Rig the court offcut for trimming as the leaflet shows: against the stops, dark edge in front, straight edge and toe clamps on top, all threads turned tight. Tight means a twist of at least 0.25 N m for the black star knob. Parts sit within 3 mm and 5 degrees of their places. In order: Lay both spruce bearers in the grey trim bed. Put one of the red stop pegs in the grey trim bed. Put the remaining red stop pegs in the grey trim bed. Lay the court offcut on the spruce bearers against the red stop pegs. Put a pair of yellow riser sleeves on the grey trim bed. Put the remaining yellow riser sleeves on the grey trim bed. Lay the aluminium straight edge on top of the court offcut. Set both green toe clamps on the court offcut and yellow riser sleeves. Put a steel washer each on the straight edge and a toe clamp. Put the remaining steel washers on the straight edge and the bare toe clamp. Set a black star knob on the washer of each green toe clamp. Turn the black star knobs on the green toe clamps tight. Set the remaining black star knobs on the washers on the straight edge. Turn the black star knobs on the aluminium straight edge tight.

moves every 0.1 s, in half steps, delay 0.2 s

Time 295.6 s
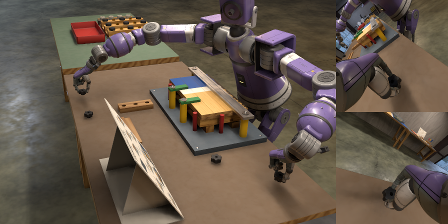C527 R391698692500600500400500500017t515524624i515568625m506544565r490541557e482630718 L598697513500600500531500405016t515475624i515432625m506457565r490458557e640630545

R560480411499432498500e509492523 L428466599502492499500
R563480416499434498500m500501499r499501499e507492517 L428466599503492500500
R573478419499432498500 L426464603501492502500
R579478425500432500500 L428464599501494502500
R586480427500432500500 L428466602503494500500
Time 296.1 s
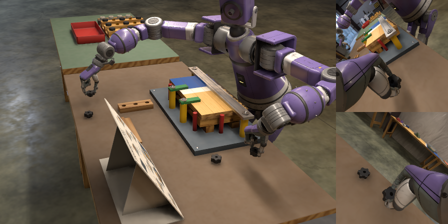C527 R406691670500600500416500446018t515524624i515568625m506545563r490542556e485625726 L580687538501600499537499407017t515475624i515432625m506456563r490458557e648627548

R587482432499434498500 L428468599503492500500
R592480436500432497500 L428466599501492502500
R596478442500432497500e498500497 L426464601501492502500
R598480451499432498500e499496498 L426464601501494502500e441488475
R599480457499432498500e499498498 L428466599501494502500e426482478
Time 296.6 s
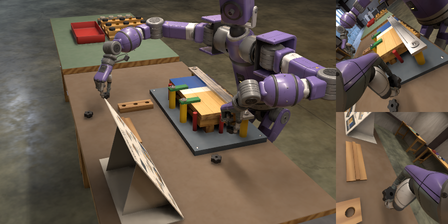C527 R429685653499600501463500407018t515524624i515568625m506546563r489543556e486626729 L561678564501600499543499410017t515475624i515432625m506456563r490458557e642627546

R601480463499432498500e498496494 L426464601501492502500
R600480472500434497500e496500491 L428466599503492500500
R599480477500434497500e495502489 L428466599503494500500
R599482484500432497500e495502489 L426466601501494502500
R594478491499434498500e493496483 L428464599501492502500
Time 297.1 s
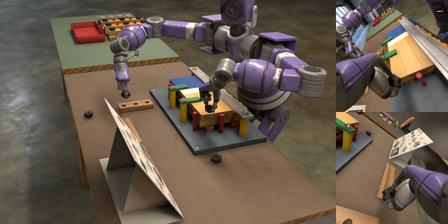C527 R455680643499600500522501402018t515524624i515568625m506546563r489543556e486625729 L542669590501600499549499413017t515475624i515432625m506456563r490458557e622622540

R595480497500432497500e494496485 L426464601501492502500
R590478503500432497500e492492479 L429468597501492502500
R582480509502434499500 L438476585501494502500
R576478510502434499500 L457494557501496502500
R575480516500434497500 L478516528
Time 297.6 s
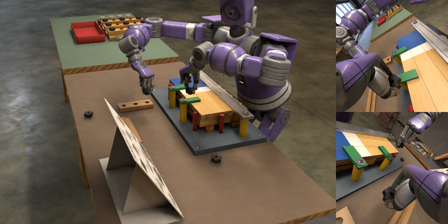C527 R479674642499600500573500432018t515524624i515568625m506546563r489543556e484624725 L524660615501600499554499416017t515475624i515432625m506456563r490458557e591614542

R566480517500434497500 L493518507
R561480521502434499500e492488471
R554478521502434499500
R547478525502434499500
R539480524502434499500
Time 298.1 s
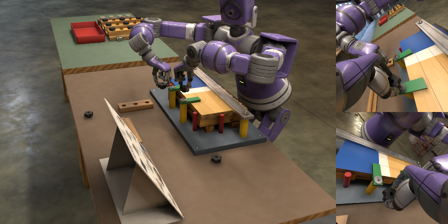C527 R497669647499600500599501486018t515524624i515568625m506546563r489543556e483623719 L520662621500600500555500416017t515475624i515432625m506456563r490458557e581612546

R533480523500434500500e494488470 Lt500490498m500499499r500499499
R527478520500432500500e494488463
R520480518502436499500e495488465
R514478517502434499500e496482463
R509480513500434500500e499462464
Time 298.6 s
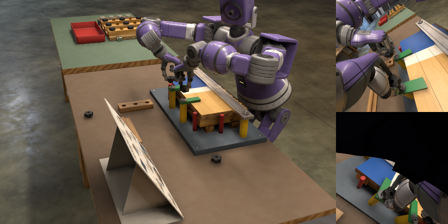C527 R506663653500600499589501545018t515524624i515568625m506546563r489543556e481620712 L520662621500600500555500416017t515475624i515432625m506455562r490457556e582613546

R505482511500434500500e504450468
R502488510503440500500e508442473
R502504506501458502500e508456480
R500522503500476500500e505476489
R498520501e502492496
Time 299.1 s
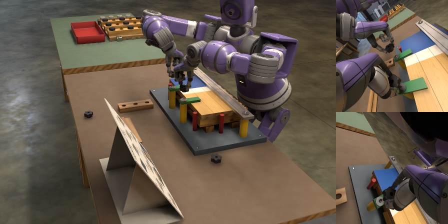C527 R508659657500600500550500586018t515524624i515568625m506546563r489543556e481610703 L520662621500600500555500416017t515475624i515432625m506455562r490457556e582612546

Re502494499
hold
R502498499
hold
hold
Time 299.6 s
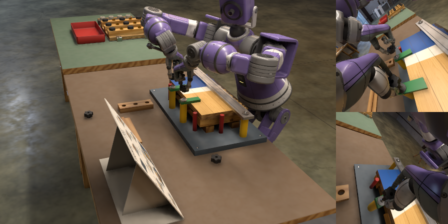C527 R508662657500600500545500589018t515524624i515568625m506546563r489543556e482606702 L520662621500600500555500416017t515475624i515432625m506455562r490457556e582612546

R500514500t500511497e502494496 L500514500
R500528500e503492493 L500528500
R500528500e501496494 L500530500
R500522500501500502500 L497522500
R498516501 L500518500
R498514501 L500514500
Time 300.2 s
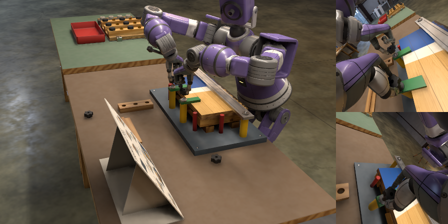C527 R508666657500600500545500589018t515524624i515568625m506546563r489543556e482605701 L519666621500600500555500416017t515475624i515432625m506455562r490457556e581614546

R500512500 L500512500
R500512500 L500512500
L500508500
hold
hold
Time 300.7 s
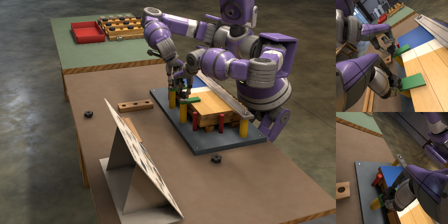C527 R508670657499600500545500589018t515524624i515568625m506546563r489543556e482607700 L519670621500600500555500416017t515475624i515432625m506455562r490457556e581617545

hold
R500500500499514498500t501515497i502486496m500499501r501500501 L500500500500514500500t501487497i502514497m500501501r500500501
R500500500499528498500t502526492i504475491 L500500500500528500500t502475492i504524492m500501502r500501501
R500500500499536498500t504535487i506467486 L500500500500536500500t503467487i505533486
R500498500500538500500t505536486i506467485e502496523 L500500500500538500500t503466487i505533486m500499500e482512505
R500498500500540500500t505536486i506466485 L501500502500540500500t504465486i504534485r500499499
